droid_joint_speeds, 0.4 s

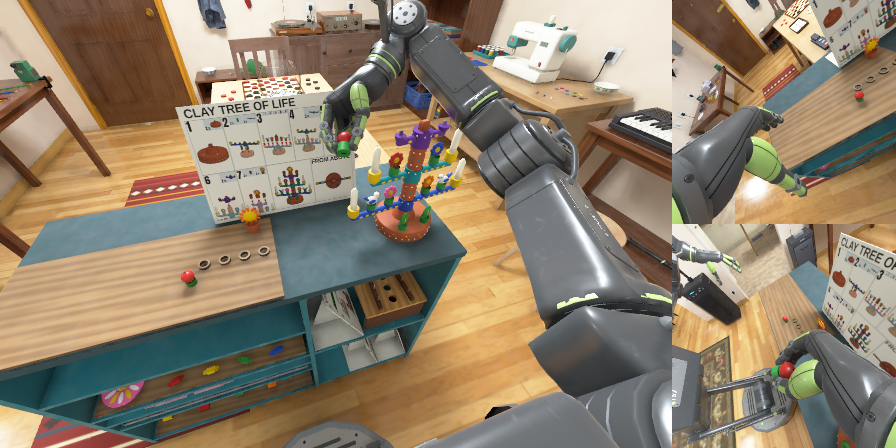R joints 91 30 -60 51 124 -111 7, 486 -161 309, -78 27 -57, 51 80 -32, 15, tips 16 32 125, 23 62 125, 6 61 126, -10 43 56, -22 41 51. L joints 115 93 -83 122 87 -85 29, 377 398 265, 1 0 -100, -100 0 -1, 96, tips 15 12 123, 21 -106 124, 4 -106 125, -13 -107 122, -28 -104 102. Torso joints 341. Base. Camera 99 -23 531, 67 -21 -71, -30 -95 0

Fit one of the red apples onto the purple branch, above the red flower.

[0.00, 0.07, 0.05, -0.01, 0.10, -0.06, 0.14, 1.00, -0.005, -0.012, 0.005, 0.001, 0.005, 0.004, 0.000, 0.007, 0.005, 0.000, 0.000, 0.000, 0.000, 0.000, 0.000, 0.00, 0.00, 0.00, 0.00, 0.00, 0.00, 0.00, 0.00, 0.000, 0.000, 0.000, 0.000, 0.000, 0.000, 0.000, 0.000, 0.000, 0.000, 0.000, 0.000, 0.000, 0.000, 0.000, 0.000, 0.000, 0.000, 0.000]
